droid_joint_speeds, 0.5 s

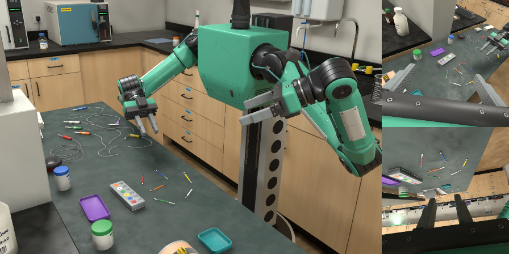R joints 50 21 -54 110 -108 61 -17, 522 106 133, 8 84 -53, -100 8 -2, 34. L joints 2 59 46 109 -71 89 -32, 465 515 316, 63 -64 -44, -72 -69 -1, 110. Torso joints 614. Camera 1023 1113 615, -51 -77 -39, -83 55 0

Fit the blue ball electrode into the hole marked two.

[0.02, -0.25, -0.23, -0.44, 0.06, 0.03, -0.36, 0.69, 0.00, 0.00, 0.00, 0.00, 0.00, 0.00, 0.00, 0.00, 0.000]
